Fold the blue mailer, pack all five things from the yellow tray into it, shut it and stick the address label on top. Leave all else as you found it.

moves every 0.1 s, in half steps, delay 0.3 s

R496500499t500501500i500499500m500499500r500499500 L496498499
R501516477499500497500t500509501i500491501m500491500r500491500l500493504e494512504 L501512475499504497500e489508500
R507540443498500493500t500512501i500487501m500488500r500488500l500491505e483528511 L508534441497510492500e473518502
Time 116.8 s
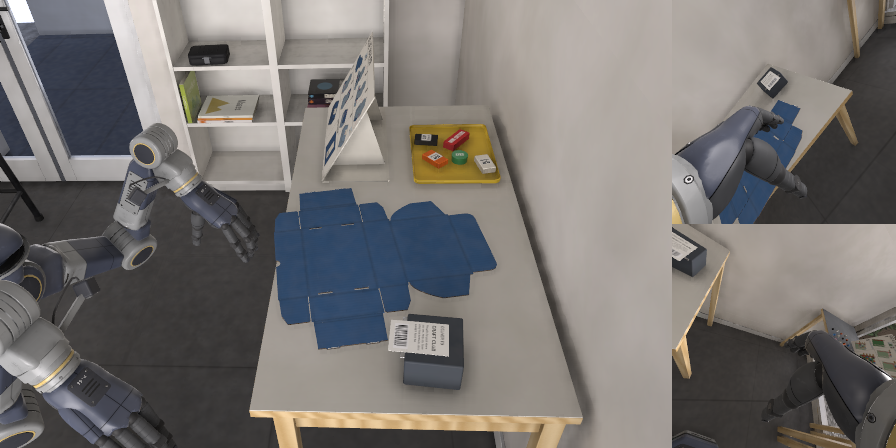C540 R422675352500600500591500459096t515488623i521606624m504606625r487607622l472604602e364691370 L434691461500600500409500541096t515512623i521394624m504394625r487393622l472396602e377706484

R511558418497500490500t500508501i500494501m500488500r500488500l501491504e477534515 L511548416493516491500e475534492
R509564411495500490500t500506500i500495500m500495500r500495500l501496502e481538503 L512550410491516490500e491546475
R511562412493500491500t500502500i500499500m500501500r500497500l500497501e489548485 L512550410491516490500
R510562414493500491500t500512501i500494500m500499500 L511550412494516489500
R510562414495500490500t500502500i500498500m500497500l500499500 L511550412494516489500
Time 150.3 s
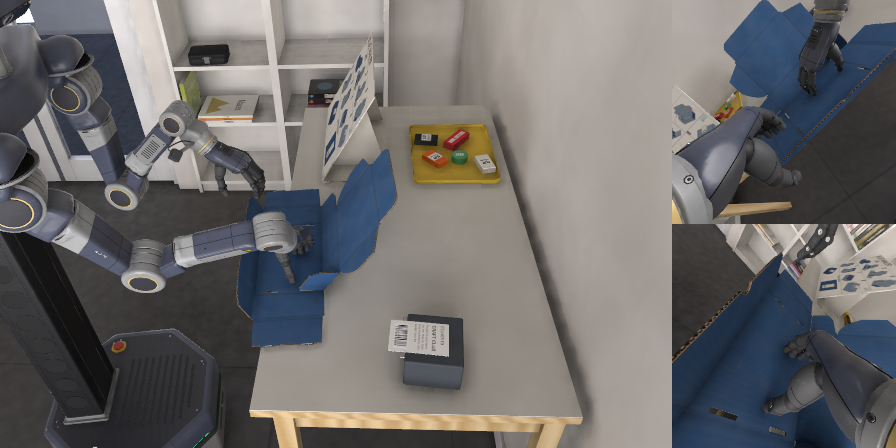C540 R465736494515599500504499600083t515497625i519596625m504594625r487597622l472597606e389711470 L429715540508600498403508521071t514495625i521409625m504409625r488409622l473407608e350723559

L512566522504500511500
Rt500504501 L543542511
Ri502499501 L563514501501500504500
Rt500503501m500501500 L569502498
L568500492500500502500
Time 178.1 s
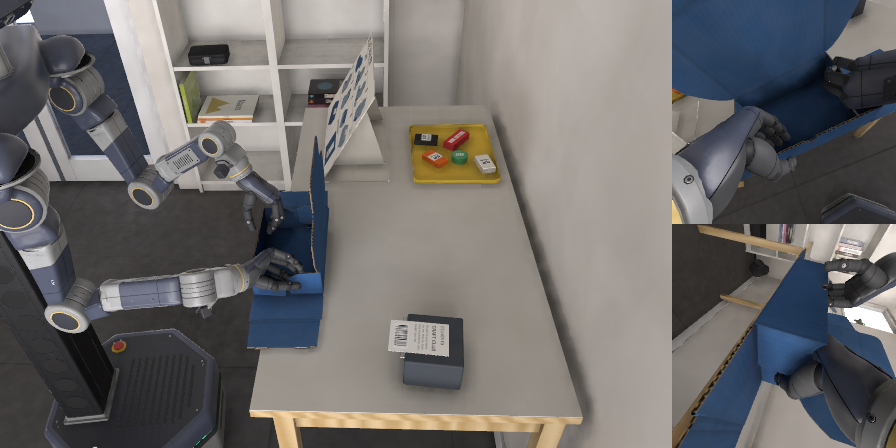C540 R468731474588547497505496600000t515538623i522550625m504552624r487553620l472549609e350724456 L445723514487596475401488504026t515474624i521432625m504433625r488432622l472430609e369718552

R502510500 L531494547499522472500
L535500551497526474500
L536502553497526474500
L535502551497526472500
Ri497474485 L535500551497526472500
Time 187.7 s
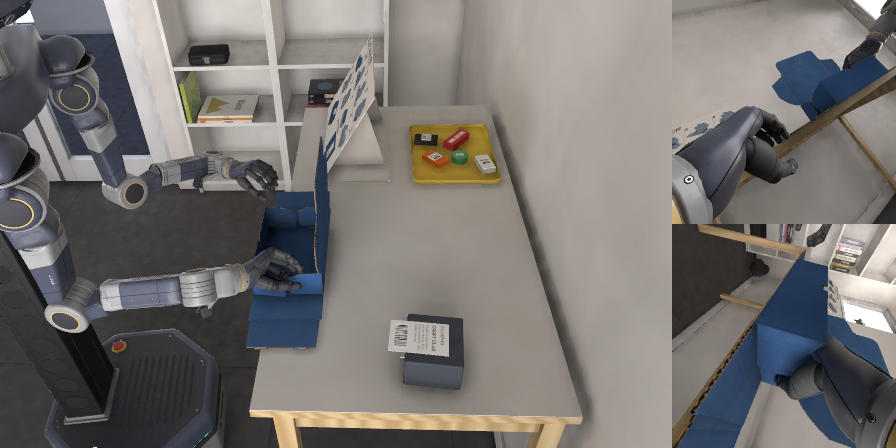C540 R468730474589546497506496600000t515537624i521548625m504551625r488551621l472549609e350724456 L440746575569549447461587530034t515477624i521429625m504429625r488428622l472426609e350723559

L515452493
L508430497
L505422491505504495500
L507424484512510490500
L516432477518516487500
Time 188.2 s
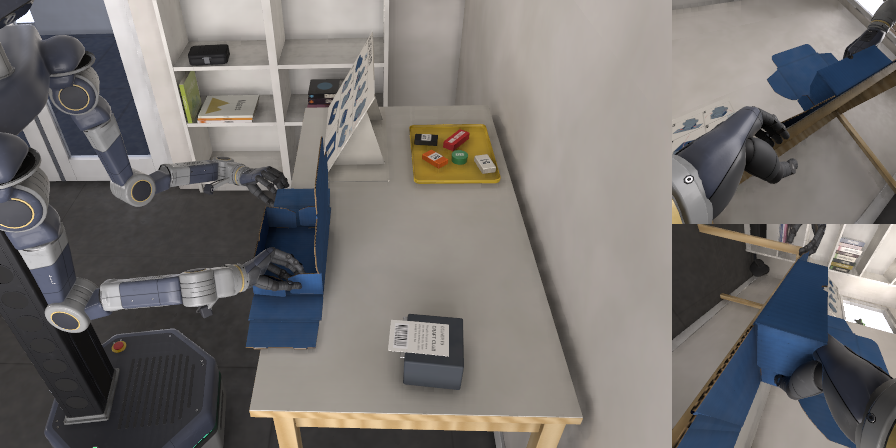C540 R468730474588546497506496600000t515537624i521548625m504551625r487551621l472549609e350724456 L448746572568550446461587531033t515477624i521429625m504429625r488428622l472426609e354723559

L521440472520518486500i500498501
L529450470524520484500
Rm500495496 L533460468525520481500i500497501
L535464469525520481500
L535464467524522484500i501498500
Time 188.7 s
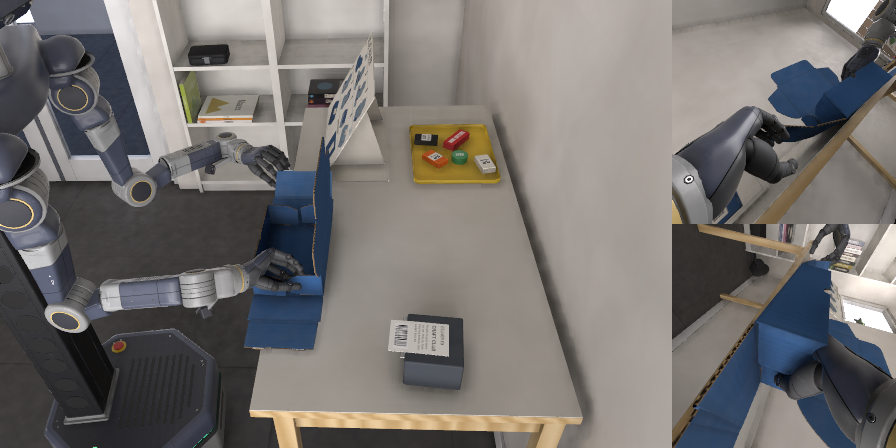C540 R468730474588546497506496600000t515537624i521549625m504551625r487549620l472549609e350724456 L451727567567551446472585545033t515477624i521430625m504429625r488428622l472426609e356722560

L535464467524522484500
L532466464525520481500
L527472459525520481500
L522478453525520483500i499501500e538480497
L522480449525520483500
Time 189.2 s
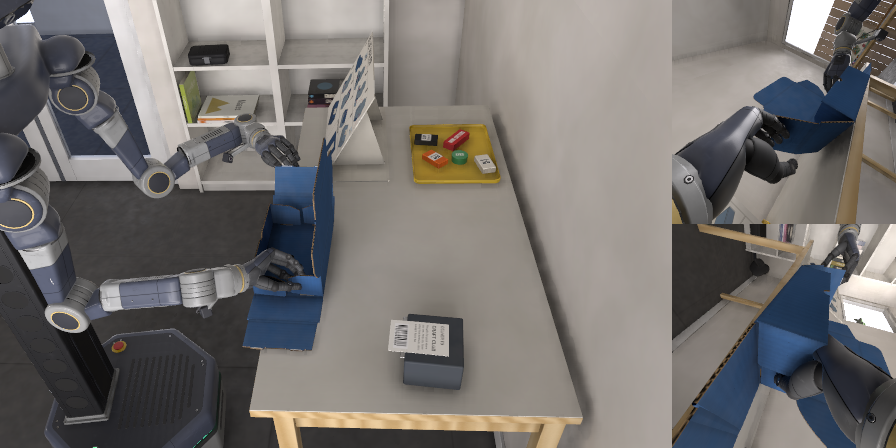C540 R468730474588547497506496600000t515537624i521549625m504549623r487549620l472549609e350724456 L461717559564553445497574567034t515478624i521428626m504429625r488428622l472426609e370718563

L522480449525522483500
L519484448525522483500m499499501
L519490444525520481500
L516500438523518482500
L516510440522514486500m500499500
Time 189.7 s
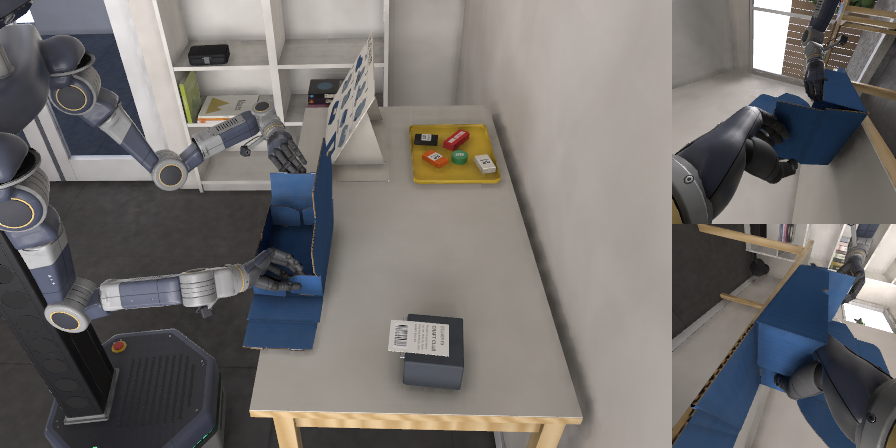C540 R468730474589546496506496600000t515537624i521549625m504550623r487549620l472549609e350724456 L468711547562556445523554581034t515478624i521428626m504429625r488428622l472426609e380712564

Rt501527488m501497498 L515524457519504493500
L513538471514494498500i501498500
L509542480512488498500
R498510500499496494500 L503540485514486500500i501497500
L502536487516482499500i501498500
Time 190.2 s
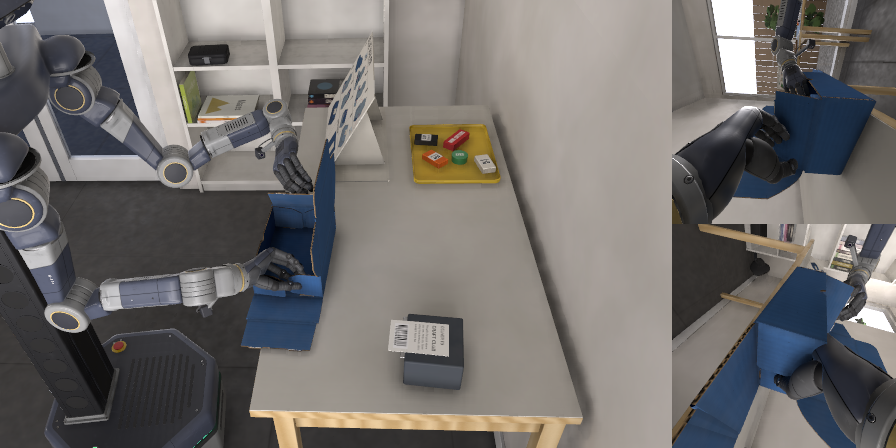C540 R468730474588547496507497600000t515537624i521549625m504550623r487549620l472549609e350724456 L473712533563559449540532586033t515478624i520431625m504428626r488428622l472426609e385709562

L500536486516480499500
L496540487520476500500
L494542489524472500500i501501501
L494542491526470499500
L495540495524472498500i501503500
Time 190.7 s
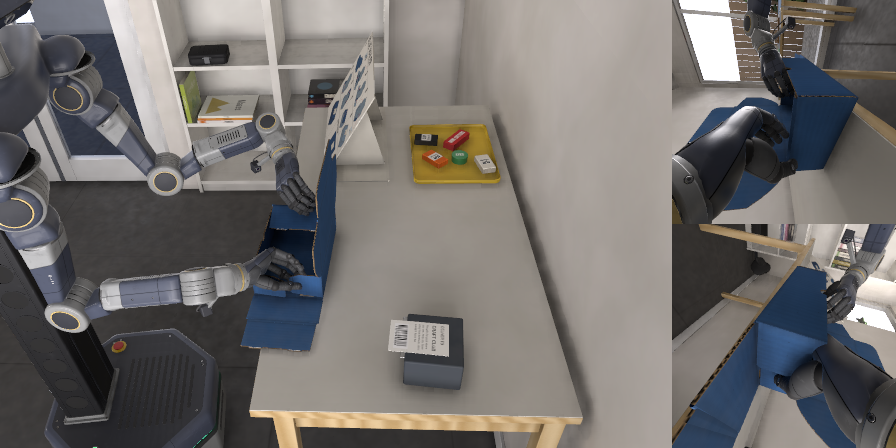C540 R468730474588547495507497600000t515537624i521549625m505550623r487549620l472549609e350724456 L475721529569563466528520594035t515478624i521427625m504428625r488428622l472426609e379713559

L496524499514484498500
L498508500506494499500i500504500
Li500503500
Li500503500
hold
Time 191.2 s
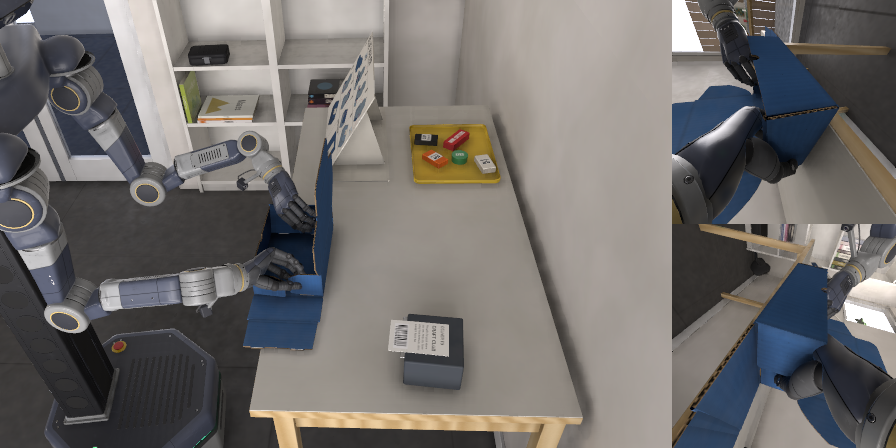C540 R468730474589546496506497600000t515537624i521549625m505550623r487550620l472549609e350724456 L474731528574567495506501600035t515478624i522427626m504428625r488428622l472426609e369718556

Rt501527488m500498499 Lt500501500i500503499m500505499r500504500l500504500
L501504504m500508500r500508500l500508500
L501506508t501487497i499509498m500503499r500506500l500506500
L501506508t502473492i499515496m501503498
L503506508t503466487i499520494m501505497
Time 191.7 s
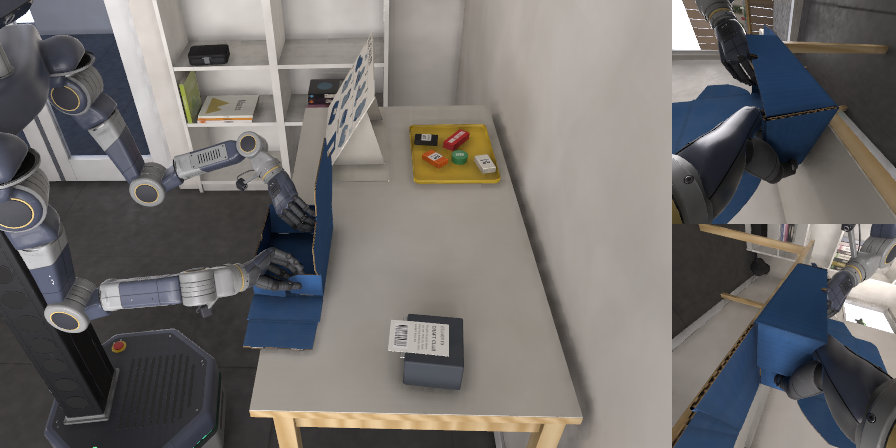C540 R468730474589546496506497600000t515537624i521549625m505550623r487550620l472549609e350724456 L474731528574567496506500600033t515478624i522429626m504431625r488431622l472429609e368718556

L503506504t503476491i499514496m500504498
L500504500t503480492i499512496m500505499r500503500l500503500
L498502498498502500500t503482492i500511496
L500502498498504500500t504480491i500514495m500506499r500505500l500505500
L500502500498504500500t504479491i500515496
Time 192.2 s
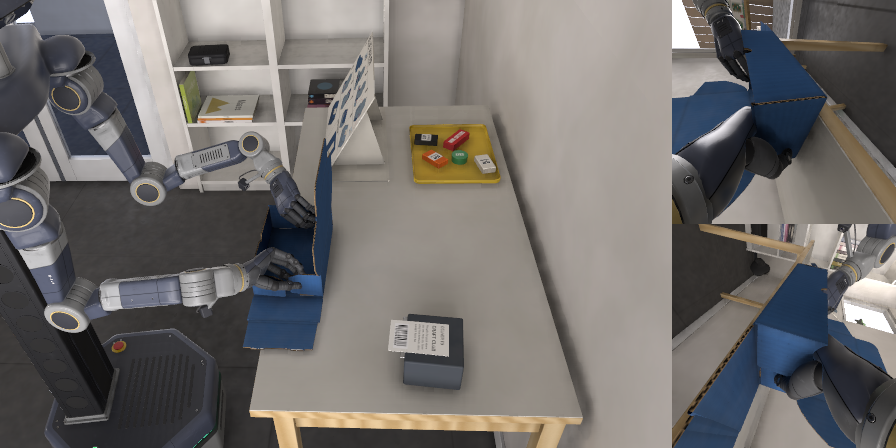C540 R468730474589546496506497600000t515537624i521549625m505550623r487550620l472549609e350724456 L475733531574567496505500600006t515460620i520441623m504438622r488435622l472433609e368718556

L500500500496504501500i499515495r500503500l500503500
L500500502496506499500i499515495m500506499r500505498l500503500
L500500502496506499500t503482493i499514495
L500498502t502486495i499510497m500504499
Lt502490497i499507498m500502499r500502499
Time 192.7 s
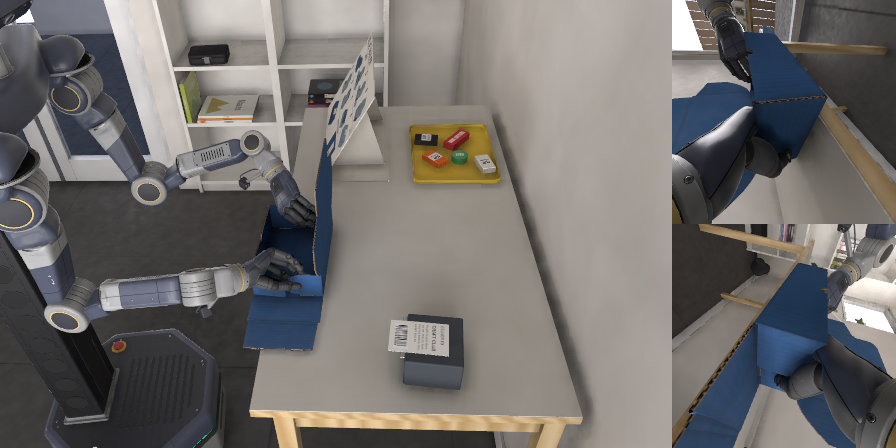C540 R468730474589546496506497600000t515537624i521549625m505550623r487550620l472549609e350724456 L475733531574567494507502600004t515460621i521442624m504440623r488439622l472439609e369718557

Lt501495498i499505498m500501499
Lt501499500i500503499r500501500
Lt501501501i500502500m501500500
Li500503499
Rt500521492i498479489r501498499 Lt501499500
R500510500500498498500t500507498i499493497m500499500r500499500 Lt500498500m500502500
R500510500500498502500t500499500i500501500m500501500r500501500l500501500 Lt500499500m499500501
R500508500501498504500t500498500i500502500m500502500r500502500l500503500 Li500503500m499501500
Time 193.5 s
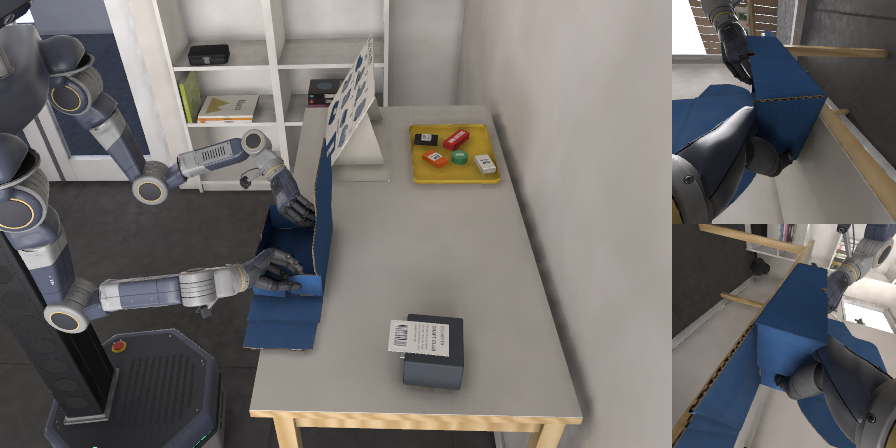C540 R468730474589546496506497600000t515537624i521549625m505550623r487550620l472549609e350724456 L474732530574567491509503600007t516463623i521442625m505440624r487440622l472440609e370718557

R500506500501498504500t500497500i500504500m500504500r500504500l500504500 Lt499500500i500502500
Rt501497500i500504500m500505500r500505500l500505500 Lt499501500i500501500m500501500
R500502502t501492500i500513500m500510501r500509500l500514500 Lt499502501
Rt501491500m500509501r500510501l500512500
Rm499507501r500508501l500507500 Lm500499500
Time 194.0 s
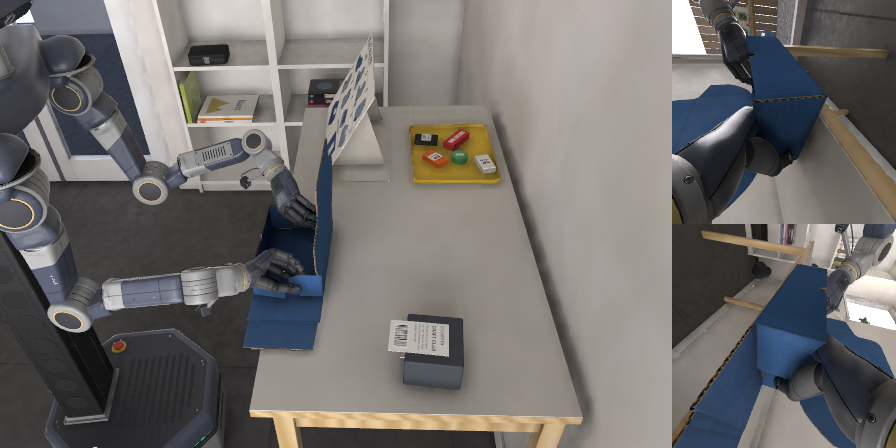C540 R468731474586550497506497600005t514533624i520552625m505554623r487553620l472552609e351724456 L474733531573567491509503600008t516463623i521441625m504440624r487440622l472440609e370718557

Rt500499500m499503501r500505501l500504500 Lt500502500i500498500r500498500l500496500
Lt500502500i500497500m500498500
Rt500502500 Lm500499500r501498500
Rm500501500
L500500502t500495500i500499500m500500501r500506500l500505500
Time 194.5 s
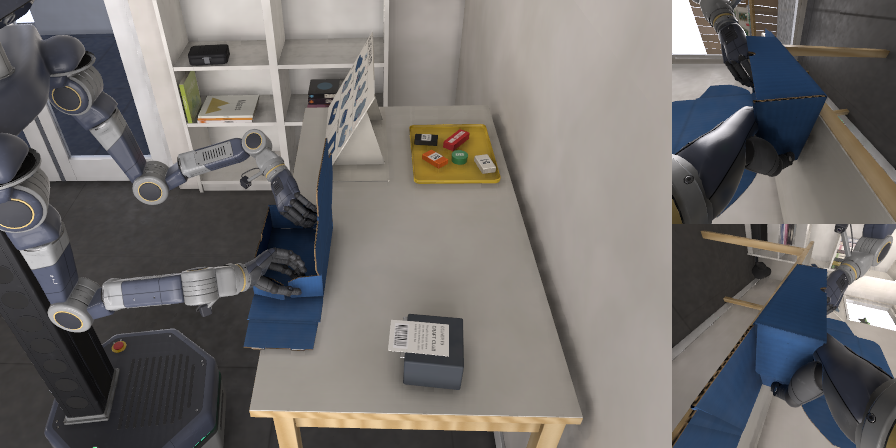C540 R468731474587550497506497600025t515524624i521564625m504564625r487565621l472566609e351724456 L475732531574567491509503600012t515466624i521439625m504439625r487439622l472438609e370718557

L506502499500502498500i500501500r500506500
L511502496500504498500i500501500m501500500r500501499l500506500
L511504496502504500500t500499500m500502499r500503499l500501500
Rt500501500 L511508494t501494498i500503499m500503499r500503499
L508514497t501488496i500507498m500504499r500502499
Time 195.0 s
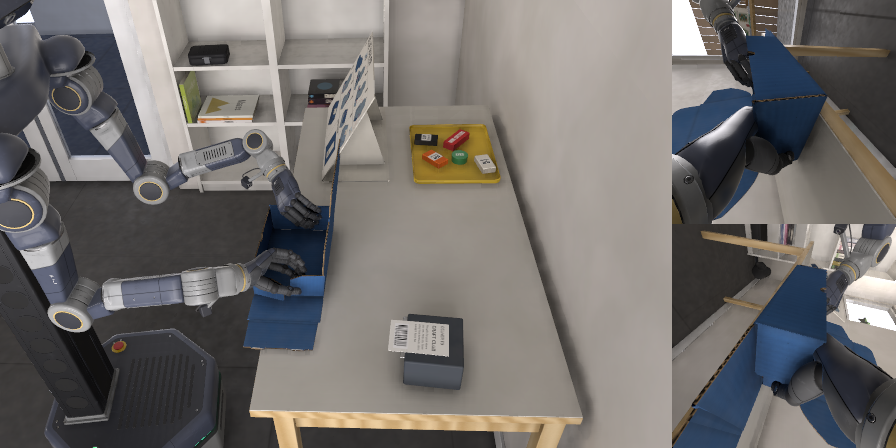C540 R468731474587550497506497600024t515526624i521564625m504565625r487565622l472567609e351724456 L475732530574567490510503599012t515464624i521437625m504438626r487440623l472441609e370718557

Rt500502500 L502522498t502484494i499507498m500504499r500503499
L500530500
L500536500i500506498m500504498r500502499l500501500
L500536500
L500536500
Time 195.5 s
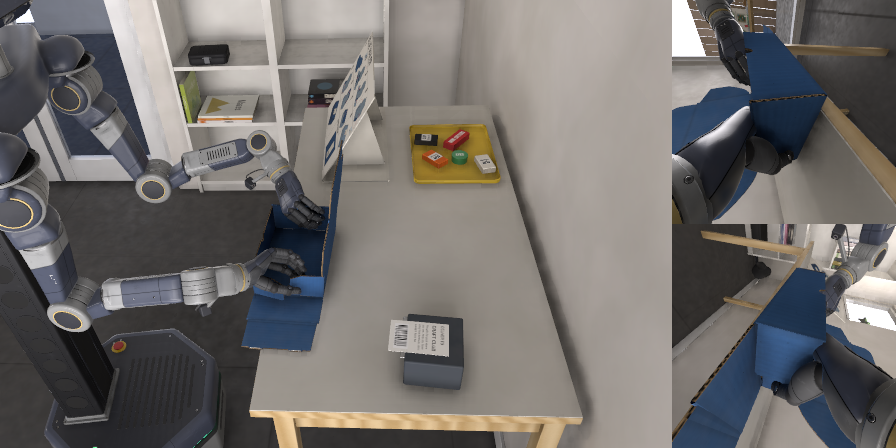C540 R468731474587550497506497600024t515526624i521564625m504565625r487565622l472567609e351723456 L477733530574567491511502599008t514463624i521440625m504440625r487441622l472441609e372717557

Lm500503499
hold
Lt502490497i500504499m500502499r501501500
L500536498t501497499i500501500m500501500r500501500
L500538498t500501500i500499500m500499500r500499500l500499500
L500538498499504496500t500502500i500498500m500498500r500498500l500497500
L500536500t501503500i500496500m500496500r500496500l500496500
L500522500501502494500t501504500i500495500m500495500r500494500l500494500
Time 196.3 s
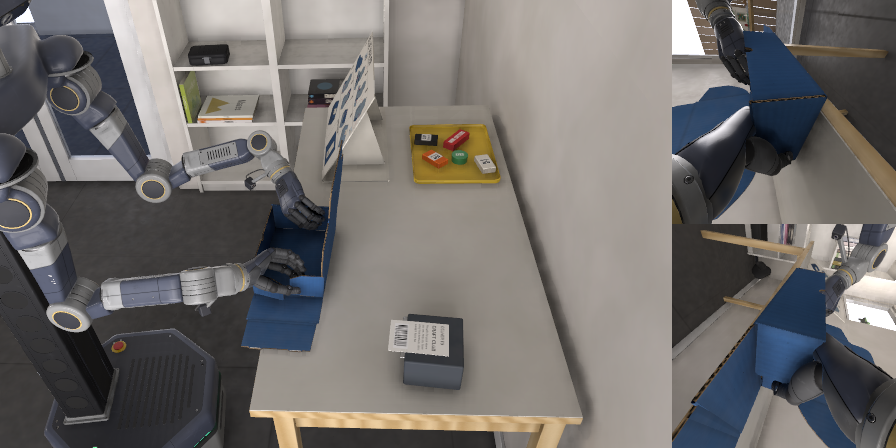C540 R467731474587550496506497600023t515526624i521564625m504565625r487565622l472567609e352724456 L477734530573568491510502599009t513464624i521440625m504440625r487441622l472441610e373716557

L502508502503500491500t502515500i500487500m500487500r500490500l500486500
L502490502502498489500t501522501i500479501m500485501r500485500l501482501
L498468502499498492500t501526500i500474501m500480501r500479501l497475498
L492440501494502499500t501525500i500474500m500477501r500473500l499479496
L487422504487504506500t501521499i499477497m501476500r501474500l501482494
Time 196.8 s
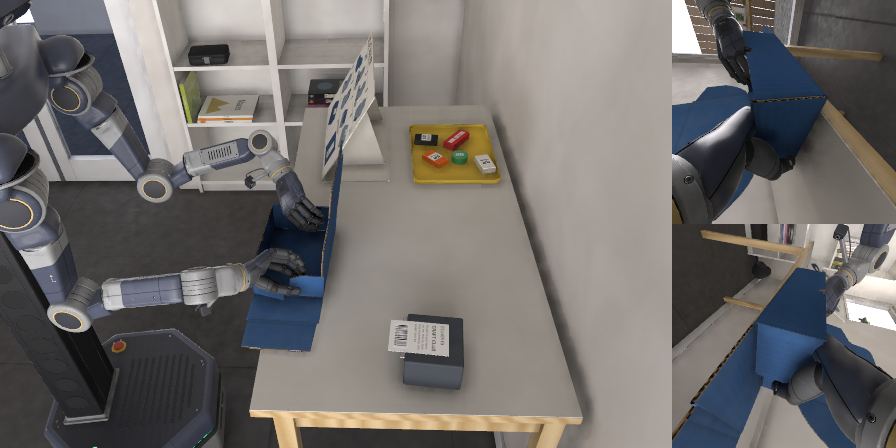C540 R468731474587550496506497600023t515527624i521564625m504565625r487565622l472567609e351724456 L477734530571570492510501600031t514475624i521429625m504430625r487431622l472429610e374716557

L485416505486504511500t500516498i499484496m501481499r500482499l502489495
L487426504486502513500i500489496r500491499l501494497
Rt501500500 L492456503t500504499i500499500l500496498
Rt500499500 L496486501i500503502l500498499
Li500505502
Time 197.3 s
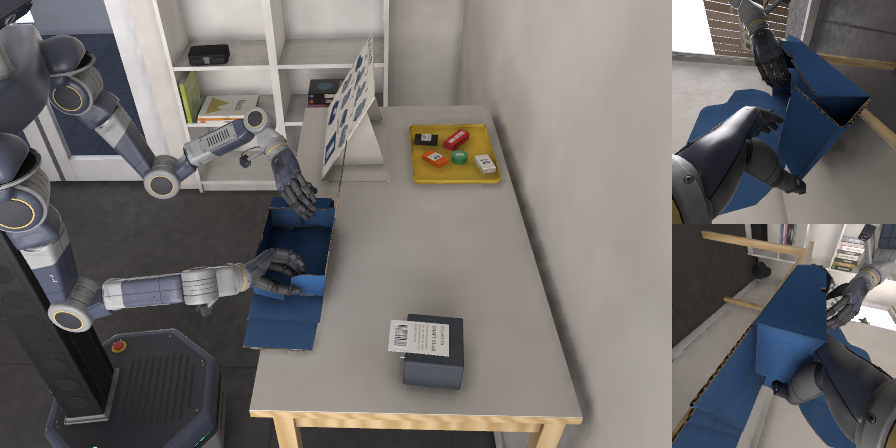C540 R468731474587550497506497600023t515527624i521564625m504565625r487565622l472567609e351724456 L475716531568572485511510599096t515510624i521392623m504396626r487395622l472400604e378714558

Ll500499500
Rt500501500 Ll500498499
Rt500501500 Ll500499500
hold
hold
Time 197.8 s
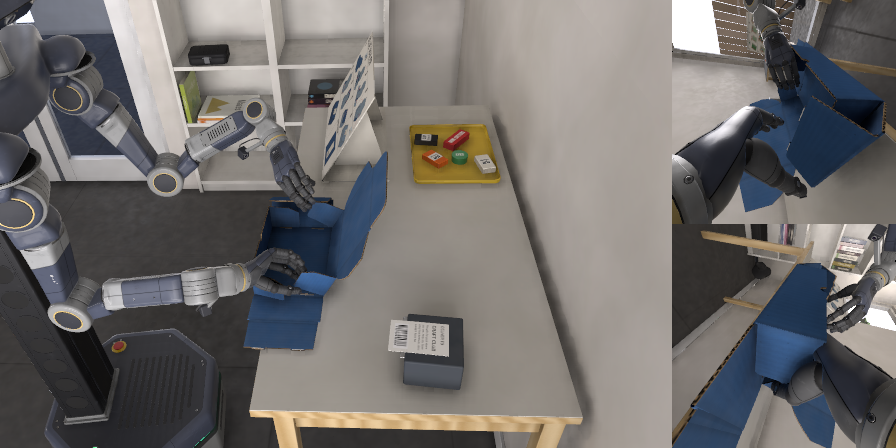C540 R468731474587550497506497600024t515526624i521564625m504565625r487565622l472567609e351724456 L474713531566573484511512599096t515512623i521398625m504394625r487393622l472396603e380713558

hold
hold
hold
hold
hold
hold
Rt500501500
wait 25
Rt501501499
hold
hold
hold
Rt500500501
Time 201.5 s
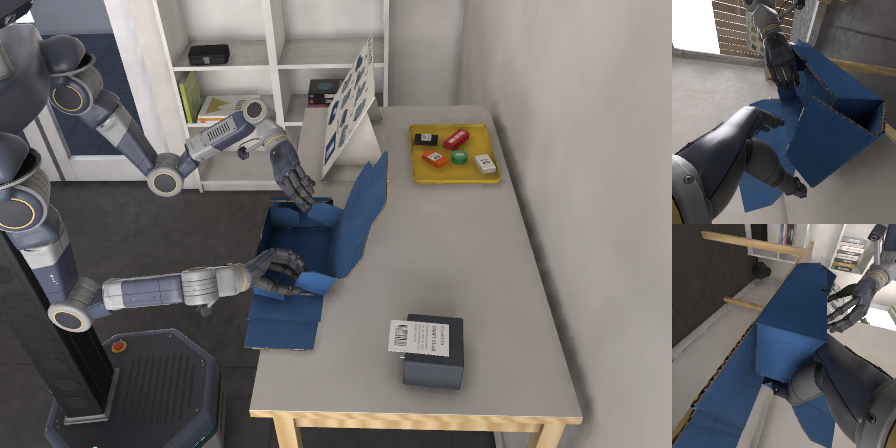C540 R468731474587550497506497600023t515527624i521564625m504565625r487565622l472567609e351724456 L474713531566573484511512599096t515512623i521398625m504394625r487393622l472397603e380713558

hold
hold
hold
hold
hold
hold
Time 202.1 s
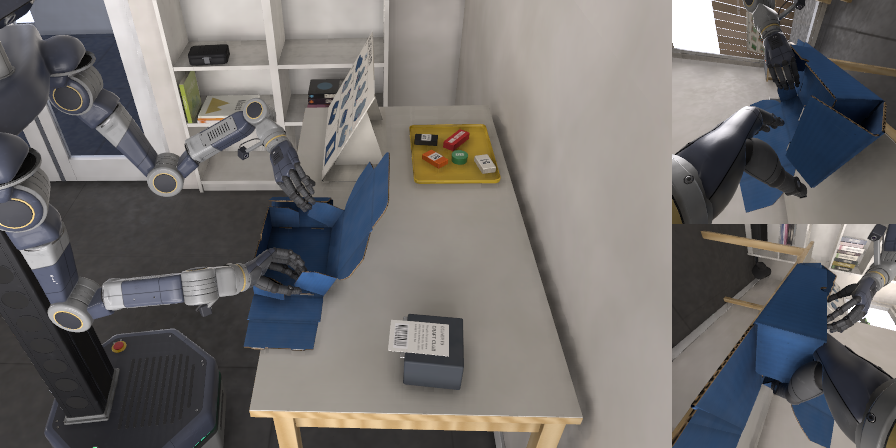C540 R468731474587550497506497600023t515527625i521564625m504565625r487565622l472567609e351724456 L474713531566573484511512599096t515512623i521398625m504394625r487393622l472397603e380713558

hold
hold
hold
hold
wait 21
L466480504490504512500
